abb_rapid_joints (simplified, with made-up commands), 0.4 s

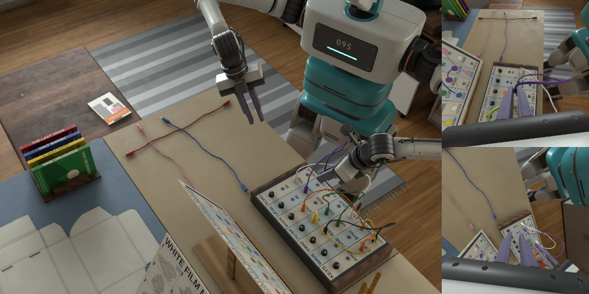R joints 117 39 -106 94 -51 78 12, 445 -100 303, -12 35 -93, -61 72 35, 20. L joints 82 57 -82 109 107 -70 -43, 426 135 190, -3 -50 -86, -100 4 1, 11. Torso joints 380. Base. Camera 1320 452 1325, -53 -41 -75, -62 79 0
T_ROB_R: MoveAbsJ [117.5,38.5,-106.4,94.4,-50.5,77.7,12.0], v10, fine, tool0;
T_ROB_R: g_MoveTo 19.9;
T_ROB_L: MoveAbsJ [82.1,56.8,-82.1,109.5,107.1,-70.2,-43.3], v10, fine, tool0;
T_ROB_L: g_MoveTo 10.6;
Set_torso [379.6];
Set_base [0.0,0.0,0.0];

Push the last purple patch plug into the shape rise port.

T_ROB_R: MoveAbsJ [115.5,40.1,-111.1,99.3,-60.5,77.2,-0.9], v200, fine, tool0;
T_ROB_R: g_MoveTo 17.2;
T_ROB_L: MoveAbsJ [74.0,55.9,-86.1,107.4,100.6,-61.9,-47.2], v200, fine, tool0;
T_ROB_L: g_MoveTo 0.0;
Set_torso [381.8];
